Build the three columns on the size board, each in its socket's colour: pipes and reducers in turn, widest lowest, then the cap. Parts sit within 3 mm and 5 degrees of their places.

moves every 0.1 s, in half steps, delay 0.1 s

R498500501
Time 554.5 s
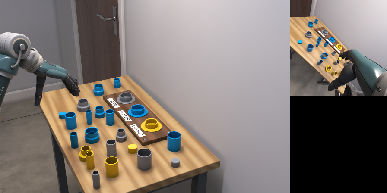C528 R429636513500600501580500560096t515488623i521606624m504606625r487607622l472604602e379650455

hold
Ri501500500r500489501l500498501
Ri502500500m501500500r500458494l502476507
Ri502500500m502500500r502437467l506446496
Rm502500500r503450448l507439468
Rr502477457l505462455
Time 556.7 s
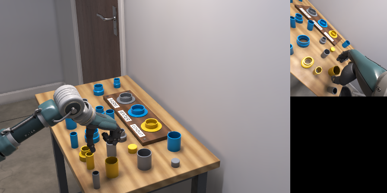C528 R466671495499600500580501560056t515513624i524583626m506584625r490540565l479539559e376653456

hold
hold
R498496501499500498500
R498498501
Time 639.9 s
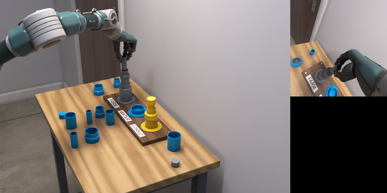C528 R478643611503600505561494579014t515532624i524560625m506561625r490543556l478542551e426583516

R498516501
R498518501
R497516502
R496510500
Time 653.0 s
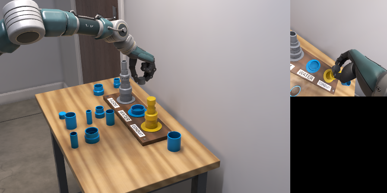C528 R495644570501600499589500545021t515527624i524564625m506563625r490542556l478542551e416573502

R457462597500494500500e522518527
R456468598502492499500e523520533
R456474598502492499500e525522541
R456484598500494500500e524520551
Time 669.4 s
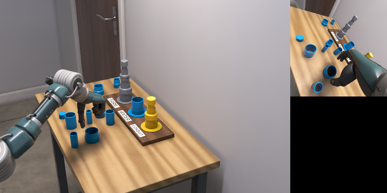C528 R450675543500600500554500584071t515504625i523590626m507590626r490540566l478539560e395655458

R498498501
hold
hold
R498526501t500505500i500496500m500494500
R498552501t500511500i500490500m500489500
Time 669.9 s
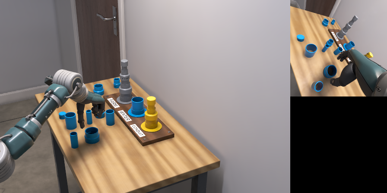C528 R450675543500600500554500584071t515504625i523590626m507590626r490540566l478539560e394655458

R500562500t500512500i500489500m500488500
R499552498t500511500i500489500m500489500
R497530499t500503500i500495500m500494500
Rt500502500i500495500m500499500
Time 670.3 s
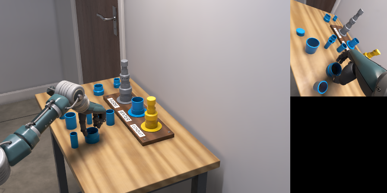C528 R450686543500600500554500584047t515516625i523578626m507577626r490540566l478539560e391660458

R498500501t500509498i500495499m500495498r500500499l501500499
Rt501522496i499490498m499490497r500500497l501500497
Rt502529492i499487497m499486495
Rt502526494m499488497r500500497l501500497
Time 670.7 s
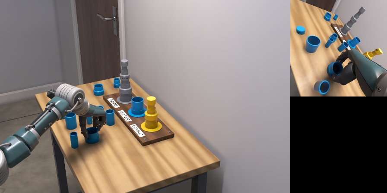C528 R450688543500600500554500584042t515518624i524575625m506575625r490540564l479539558e390660458

Ri499487497m500486496r500500497l501501497
Rt502522495i499487498m500487497
Rt502520496i499489498m500489497r500500497l500500498
Rt501517497i499491499m500491498r500501497l500500498
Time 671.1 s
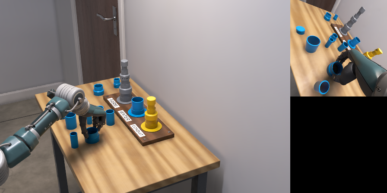C528 R450688543500600500554500584041t515518624i524575625m506574625r490540561l479540555e390660458

Rt501515497i499492498m500492498l500500498
Rt501513498i499493499m500493499r500501497l500501498
Rt501512498
R498500501i499494499r500501498l500501499
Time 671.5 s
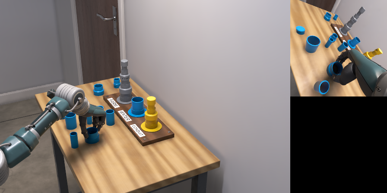C528 R450688543500600500554500584042t515517624i524575625m506574625r490541558l479540552e390660458

Rl500501499
Rm500494498r500501499l500501499
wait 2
R499472503t500515498i499493499m500493498r499501500
R504444507
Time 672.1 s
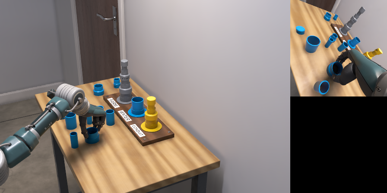C528 R450688543500600500554500584042t516517624i524575625m506574625r490542556l478541551e390660458

R523426529t500516497
R539430545t501516497e574396509
R540446544
R529468536500498500500t501514498e543370504
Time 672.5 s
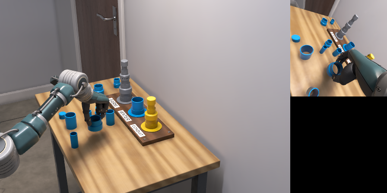C528 R455675548500600500554500584042t515517624i523575625m506574625r489543556l478541551e401647460

R522482527e529336507
R523482521500502500500e520304523
R524482523e518344540
R536478537e527394558
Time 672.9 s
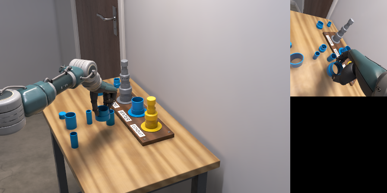C528 R461669553500600499553501585042t515517624i523575625m506574625r489543556l478541551e408613462

R555472554
R568470570
R573472578
R575478577
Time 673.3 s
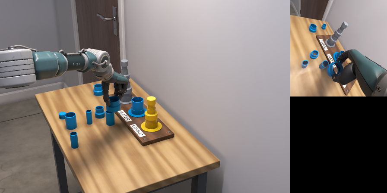C528 R472664564500600499554501584042t515517624i523575625m506574625r489543556l478541551e416594477

R574486576
R565496564
R551502552
R531504531
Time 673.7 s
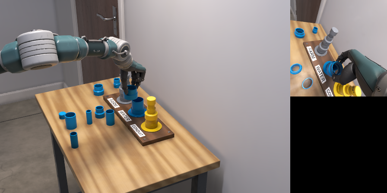C528 R487661580500600500553501585042t515517624i523575625m506574625r489543556l478541551e425591497

R512500514
hold
hold
R496498497500502500500
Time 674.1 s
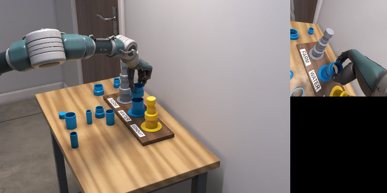C528 R491662585500600500553500585042t515517624i523575625m506574625r489543556l478541551e428593503

hold
hold
R499512498
R499524498
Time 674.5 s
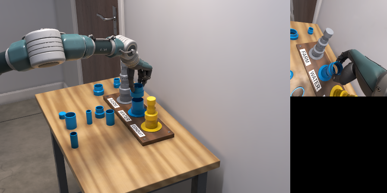C528 R491662584500600500554500584042t515517624i523575625m506574625r489543556l478541551e428592503

R499526498
R497516499
R497512499
R496512500
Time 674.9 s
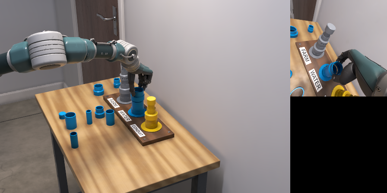C528 R492666584500600500554500584042t515517624i523575625m506574625r489543556l478541551e428594503

R497514502
R496516500
R497516499
R497516499t500515497
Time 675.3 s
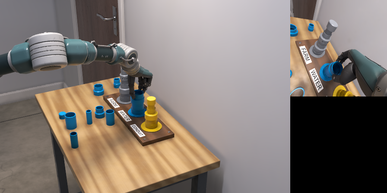C528 R492670584500600500554500584042t515517624i523575625m506574625r489543556l478541551e429595504

hold
R496502500
hold
hold
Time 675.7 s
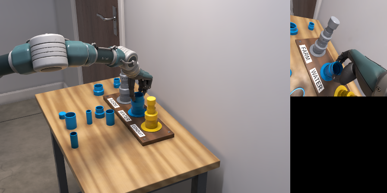C528 R492672584500600500554500584042t515517624i523575625m506574625r489543556l478541551e429596504

Rt501512498i500494499m500494499
R498498501t500504500i500498500m500498500
Rt500499500i500501500m500501500
Rt500499500i500502500m500501500
Rt500499500i500502500m500502500
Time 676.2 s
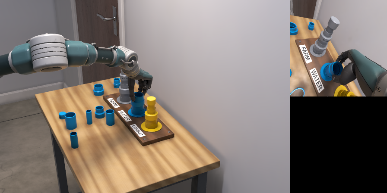C528 R492672584500600500554500584046t515515624i524576625m506576625r489543556l478541551e429596504

Rt500498500i500503500m500503500
Rt500495500i500505500m500507500r500499501l500499501
Rt500493500i500508500m500509500r500500503
Rr500499504l501498505
Ri500504500l501499504
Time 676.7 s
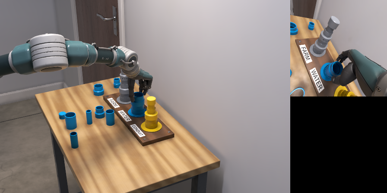C528 R492672584500600500554500584059t515510624i524583625m506584625r490542558l478540552e429596504

R496498500r501497504
Rr500498504l500500502
hold
R497496499r500500502l500500502
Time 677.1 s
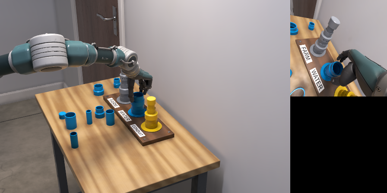C528 R492672584500600500554500584063t515508624i524585625m506586625r490540563l478539556e429596504

Rr500500502
Rl501500502
R493484499i500501500
R485460497
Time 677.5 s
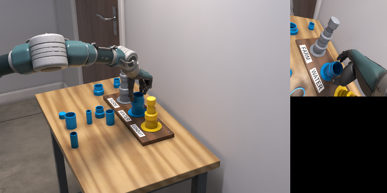C528 R492671584500600500554500584063t515508624i524586625m506586625r490540565l478539558e429596504

R458450491l500500501
R419460481500498500500
R390478471500496500500e458458441
R382490469500496500500e455464440
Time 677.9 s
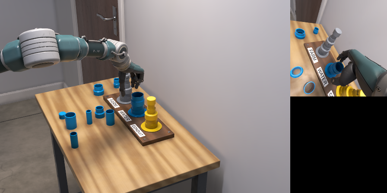C528 R481663581500600500553500585063t515508624i524586625m506586625r490540566l478539559e425590497

R382500469498496501500e456472445
R382508469498494501500e458480448
R385514470e459480454
R385520470501496502500e461482462
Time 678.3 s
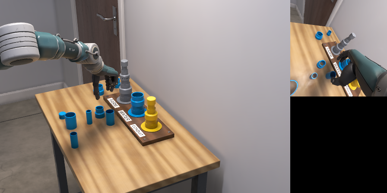C528 R457664574501600500550500586063t515508624i524586625m506586625r490540566l478539559e415583486

R388528471501494502500e465488465
R390538471498494501500e475504463
R404540475498496501500e489526463
R426536482
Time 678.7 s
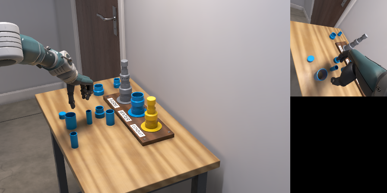C528 R435670568501600500548500588063t515508624i524586625m506586625r490540566l478539559e408580478

R453526489500498500500
R477514496
hold
hold
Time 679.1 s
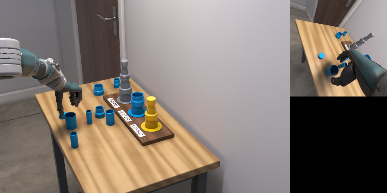C528 R427675566501600500547500588063t515508624i524586625m506586625r490540566l478539559e408587472

R498498501
R499510498t500506500i500495500m500494500
R502530499t500511500i500489500m500489500
R504544500t500512500i500488500m500488500
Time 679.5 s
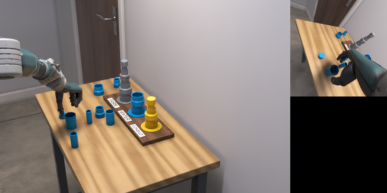C528 R427677566501600500547500588058t515511624i524584625m506583625r490540566l478539559e408588472

R503544501t500511500i500488500m500489500
R498530501500500500500t500503500i500495500m500495500
R496514500t500498500i500499500m500499500
Rt501510498i499496499m500495498r500501499l501500499
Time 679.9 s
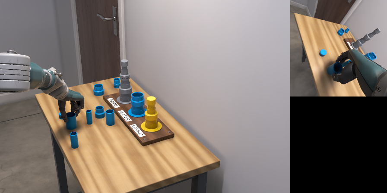C528 R428684565500600500547500588038t515519625i524572626m506572626r490540566l478539559e412596471

Rt502522494i499490497m500490496r500500497l501500497
Rt502528492i498486497m499487496
Rt502525493i499487497m499488496r500500497l501500497
Ri498486497m500487496r500500497l501500498
